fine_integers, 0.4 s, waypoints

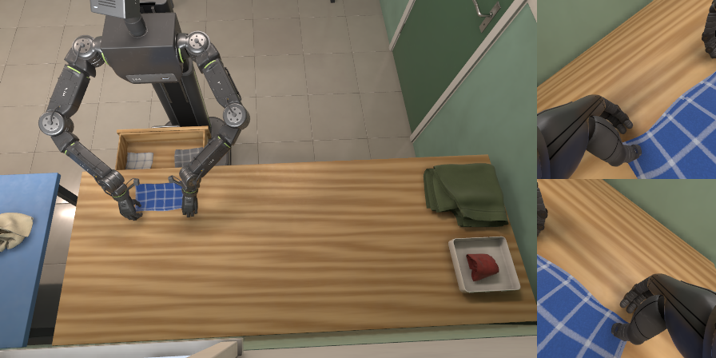R 596 -102 801, -19 16 -97, 98 8 -18, 25, tips 13 21 105, 18 58 106, 3 58 105, -11 58 102, -23 60 92. L 594 103 802, -18 -16 -97, -98 8 17, 26, tips 12 -20 104, 18 -58 105, 3 -59 105, -11 -59 102, -23 -60 92. Base. Camera 1063 432 2217, -38 2 -92, 5 100 0
59615,-10243,80080,-19763,-21140,234,2453,1273,2089,10457,1767,5799,10552,320,5805,10530,-1086,5840,10247,-2309,6007,9205,59363,10299,80227,19759,-21178,-73,2552,1246,-2041,10445,1762,-5834,10523,319,-5873,10505,-1091,-5892,10245,-2345,-6028,9214,0,0,0

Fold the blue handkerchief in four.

59035,-9886,81851,-20055,-22559,-1849,3407,1273,1420,10458,1768,6459,10553,320,6475,10541,-1087,6506,10251,-2316,6672,9213,59057,9987,82153,20001,-22591,1996,3618,1244,-1429,10447,1763,-6448,10524,318,-6503,10508,-1093,-6565,10251,-2348,-6665,9219,22,0,0
